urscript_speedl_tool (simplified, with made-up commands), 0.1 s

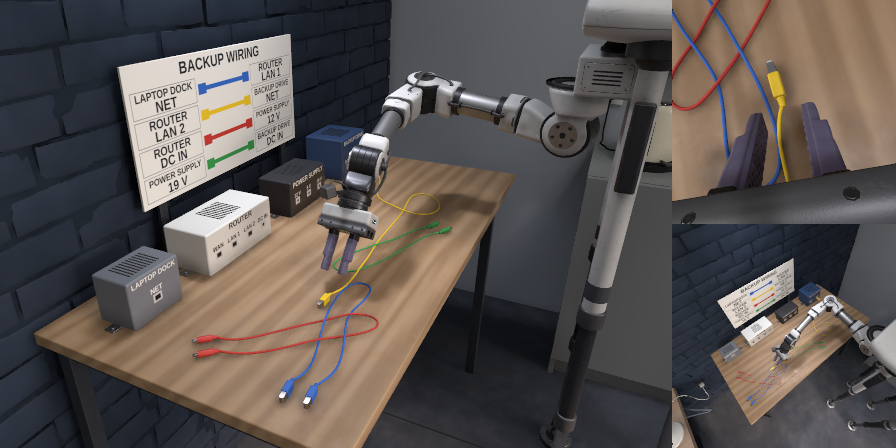R -9 539 934, -30 80 -51, -86 1 51, 29. Base. Camera 597, 0 43 90, 100 1 0

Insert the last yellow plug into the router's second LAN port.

speedl(in_tool([0.000, 0.002, 0.004, 0.00, 0.00, 0.00]), a=5)
rq_move(188)
set_base([0.000, 0.000, 0.00])
